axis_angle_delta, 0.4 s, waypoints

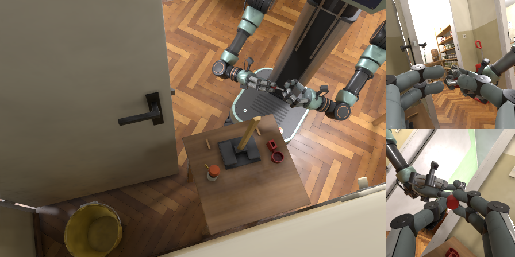R 334 -27 176, 3 93 36, 77 -25 59, 7, tips 0 -12 145, 12 12 147, -12 10 146. L 332 14 203, 30 -92 27, -89 -37 -26, 16, tips 0 17 130, 12 -16 130, -12 -16 131. Base. Camera 984 21 1141, -32 -19 -93, -56 83 2

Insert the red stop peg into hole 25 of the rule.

right position: 8.7 -2.4 0.0; rotation: -0.39 0.38 -0.84 20.6; gripper: 0.0; thumb: 0.0 1.6 -0.8; index: 0.0 -1.6 -0.7; middle: 0.0 -1.2 -0.5
left position: 3.4 0.9 -3.3; rotation: 0.79 0.61 -0.05 9.7; gripper: 1.7; thumb: 0.0 0.0 0.0; index: 0.0 0.1 0.0; middle: 0.0 -0.1 0.0
base: 0.0 0.0 0.0
